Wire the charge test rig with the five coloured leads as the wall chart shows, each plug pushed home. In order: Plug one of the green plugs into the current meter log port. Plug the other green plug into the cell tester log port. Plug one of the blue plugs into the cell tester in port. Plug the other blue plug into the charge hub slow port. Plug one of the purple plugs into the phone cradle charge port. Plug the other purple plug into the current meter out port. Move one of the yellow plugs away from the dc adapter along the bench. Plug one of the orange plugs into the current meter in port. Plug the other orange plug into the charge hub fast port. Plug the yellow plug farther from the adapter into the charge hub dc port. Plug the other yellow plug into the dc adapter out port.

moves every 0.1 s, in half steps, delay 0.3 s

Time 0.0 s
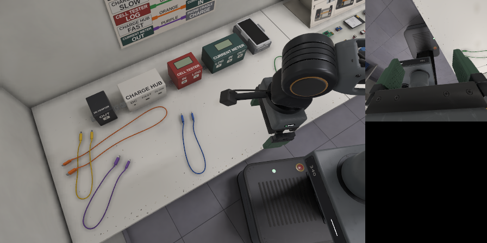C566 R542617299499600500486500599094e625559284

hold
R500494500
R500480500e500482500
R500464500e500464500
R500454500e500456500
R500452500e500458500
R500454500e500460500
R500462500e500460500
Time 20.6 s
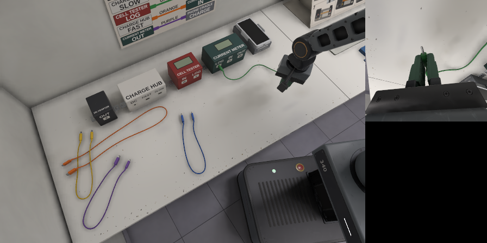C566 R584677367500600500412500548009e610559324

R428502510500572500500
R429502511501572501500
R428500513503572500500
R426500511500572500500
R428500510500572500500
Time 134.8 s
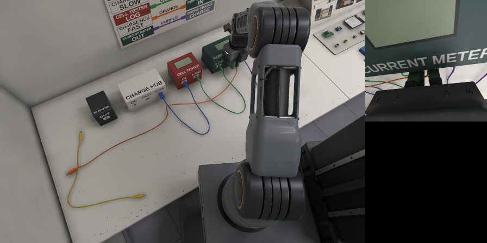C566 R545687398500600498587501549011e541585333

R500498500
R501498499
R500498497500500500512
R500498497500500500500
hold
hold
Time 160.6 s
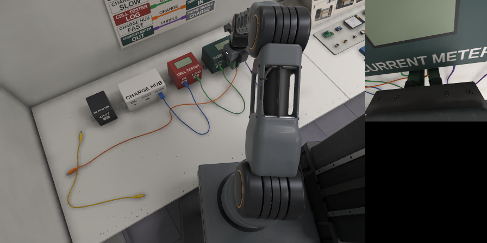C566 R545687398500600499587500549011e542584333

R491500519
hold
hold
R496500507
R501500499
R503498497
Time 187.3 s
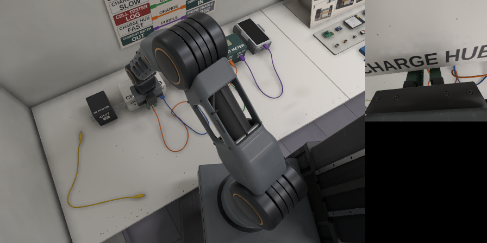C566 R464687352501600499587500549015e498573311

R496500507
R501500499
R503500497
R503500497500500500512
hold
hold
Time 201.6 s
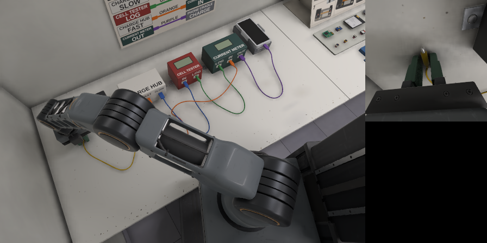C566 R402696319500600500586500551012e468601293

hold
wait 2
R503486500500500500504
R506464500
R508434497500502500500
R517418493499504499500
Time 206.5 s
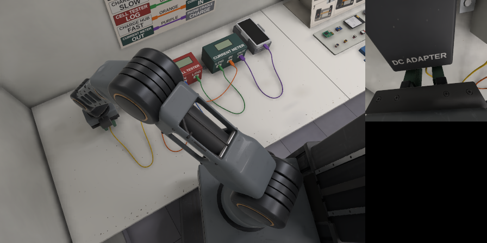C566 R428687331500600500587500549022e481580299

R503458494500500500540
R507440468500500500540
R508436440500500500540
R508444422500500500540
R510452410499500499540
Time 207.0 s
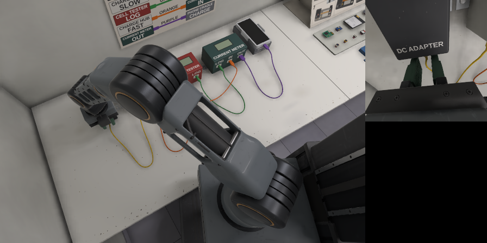C566 R429681329500600500587500549022e483577298

R512458406499500499540
R510458405500500500533
R510458405
R510458405
R510460407
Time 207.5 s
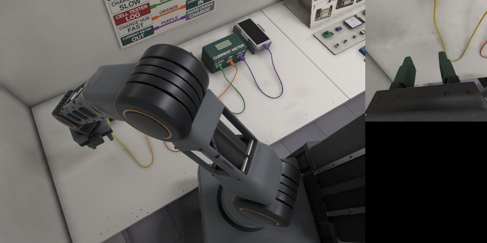C566 R431667306500600500587500549051e490563284

R511462413
R507470432
R504480453
R502492477
R500498494
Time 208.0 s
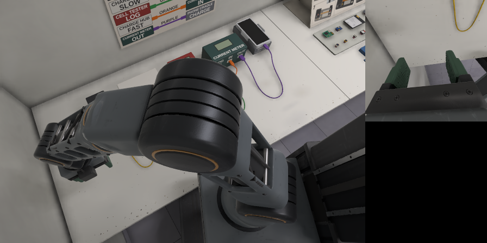C566 R434656281499600501587500549071e499554271

hold
hold
hold
hold
hold
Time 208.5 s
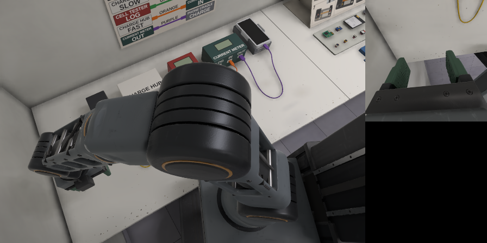C566 R435654277500600500587500549071e501553269

hold
hold
hold
hold
hold
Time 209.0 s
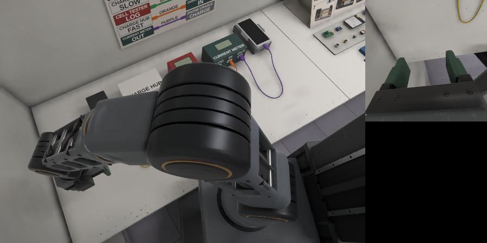C566 R435654277500600500587500549071e501553269

hold
hold
hold
hold
hold
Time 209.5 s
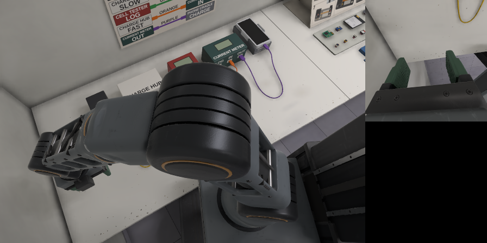C566 R435654277500600500587500549071e501553269

done
